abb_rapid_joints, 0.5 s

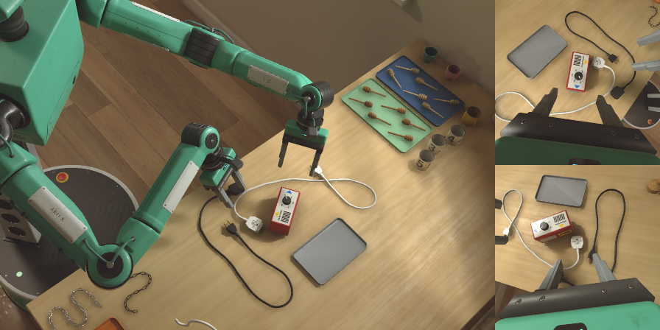R joints 68 29 -71 107 -138 100 82, 635 -111 125, 49 -12 -86, -26 -97 -1, 60. L joints 72 4 -45 44 -107 91 -64, 781 6 137, -5 -50 -86, -100 8 0, 77. Torso joints 648. Camera 736 -948 1546, -5 55 -83, 98 20 7
T_ROB_R: MoveAbsJ [67.8,28.7,-70.7,107.3,-137.6,100.1,81.9], vmax, fine, tool0;
T_ROB_R: g_MoveTo 59.9;
T_ROB_L: MoveAbsJ [72.0,3.7,-44.9,43.7,-107.3,91.0,-64.4], vmax, fine, tool0;
T_ROB_L: g_MoveTo 76.9;
Set_torso [648.4];

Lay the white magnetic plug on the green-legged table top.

Stop;
